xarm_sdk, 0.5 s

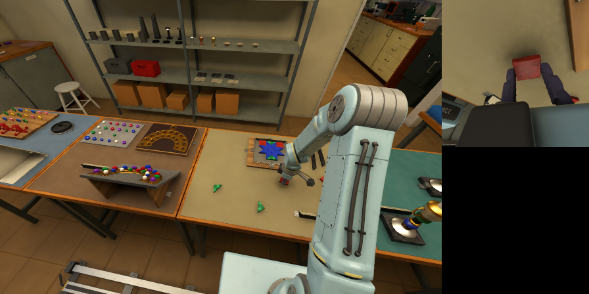R 506 -12 37, 0 0 -100, 94 -34 0, 38. Base. Camera 20 198 703, 70 12 -71, 17 -99 0
arm.set_servo_cartesian([506.4, -12.0, 36.9, 179.8, 0.2, 70.0])
arm.set_gripper_position(452)
base.move(0.0, 0.0, 0.0)

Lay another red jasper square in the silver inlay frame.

arm.set_servo_cartesian([597.6, -14.5, 63.7, 174.7, -0.2, 84.0])
arm.set_gripper_position(336)
base.move(0.0, -0.2, 0.0)
